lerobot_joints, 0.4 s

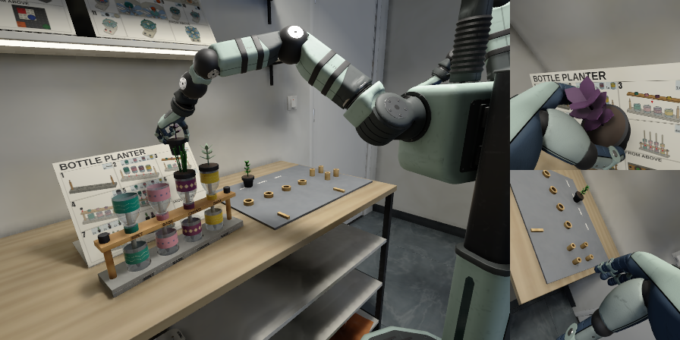R joints 170 -8 -46 121 -69 -34 -42, 389 -235 1133, 1 0 -100, 64 76 1, 81, tips 13 -10 103, 18 89 104, 3 90 105, -11 90 102. L joints 143 29 -84 77 -53 -7 49, 380 704 1097, 43 -14 -89, -31 -95 0, 53, tips 13 -9 104, 20 -74 105, 5 -74 105, -8 -36 47. Torso joints 710. Base. Camera -463 679 1218, 93 -24 -28, -27 -96 -5
{"right_j1.pos": 169.7, "right_j2.pos": -8.5, "right_j3.pos": -45.6, "right_j4.pos": 120.9, "right_j5.pos": -68.8, "right_j6.pos": -34.0, "right_j7.pos": -41.7, "right_grip.pos": 100, "right_thumb_x.pos": 12.5, "right_thumb_y.pos": -10.4, "right_thumb_z.pos": 103.3, "right_index_x.pos": 17.7, "right_index_y.pos": 89.0, "right_index_z.pos": 104.3, "right_middle_x.pos": 3.3, "right_middle_y.pos": 89.6, "right_middle_z.pos": 105.3, "right_ring_x.pos": -10.5, "right_ring_y.pos": 89.9, "right_ring_z.pos": 102.2, "left_j1.pos": 142.8, "left_j2.pos": 29.1, "left_j3.pos": -84.0, "left_j4.pos": 77.0, "left_j5.pos": -53.0, "left_j6.pos": -7.4, "left_j7.pos": 49.1, "left_grip.pos": 65, "left_thumb_x.pos": 12.9, "left_thumb_y.pos": -8.6, "left_thumb_z.pos": 104.4, "left_index_x.pos": 20.1, "left_index_y.pos": -73.7, "left_index_z.pos": 105.3, "left_middle_x.pos": 5.3, "left_middle_y.pos": -73.8, "left_middle_z.pos": 105.1, "left_ring_x.pos": -8.5, "left_ring_y.pos": -36.0, "left_ring_z.pos": 47.1, "t1.pos": 710.3, "forward.pos": 0.0, "left.pos": 0.0, "turn_left.pos": 0.0}

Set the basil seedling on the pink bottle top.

{"right_j1.pos": 169.6, "right_j2.pos": -8.4, "right_j3.pos": -45.7, "right_j4.pos": 120.9, "right_j5.pos": -68.7, "right_j6.pos": -34.0, "right_j7.pos": -41.8, "right_grip.pos": 100, "right_thumb_x.pos": 12.5, "right_thumb_y.pos": -10.3, "right_thumb_z.pos": 103.3, "right_index_x.pos": 17.8, "right_index_y.pos": 89.0, "right_index_z.pos": 104.3, "right_middle_x.pos": 3.3, "right_middle_y.pos": 89.6, "right_middle_z.pos": 105.3, "right_ring_x.pos": -10.6, "right_ring_y.pos": 89.9, "right_ring_z.pos": 102.2, "left_j1.pos": 151.2, "left_j2.pos": 38.3, "left_j3.pos": -94.8, "left_j4.pos": 69.3, "left_j5.pos": -57.2, "left_j6.pos": -11.1, "left_j7.pos": 48.0, "left_grip.pos": 47, "left_thumb_x.pos": 13.2, "left_thumb_y.pos": -19.6, "left_thumb_z.pos": 103.4, "left_index_x.pos": 19.8, "left_index_y.pos": -68.5, "left_index_z.pos": 105.4, "left_middle_x.pos": 5.3, "left_middle_y.pos": -67.0, "left_middle_z.pos": 104.4, "left_ring_x.pos": -8.5, "left_ring_y.pos": -36.1, "left_ring_z.pos": 47.0, "t1.pos": 710.5, "forward.pos": 0.0, "left.pos": 0.2, "turn_left.pos": 0.0}
